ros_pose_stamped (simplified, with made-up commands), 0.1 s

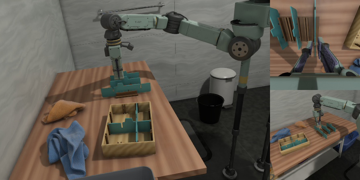R 787 -126 117, 0 0 -100, 13 99 0, 16. Camera 872 850 517, -14 -88 -45, -97 20 -10
pose: {position: {x: 0.7875, y: -0.1258, z: 0.1172}, orientation: {x: -0.063, y: -0.998, z: -0.001, w: 0.002}}
gripper: {position: 0.0160}

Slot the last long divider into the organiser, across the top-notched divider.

pose: {position: {x: 0.7883, y: -0.1252, z: 0.1112}, orientation: {x: -0.063, y: -0.998, z: 0.000, w: 0.002}}
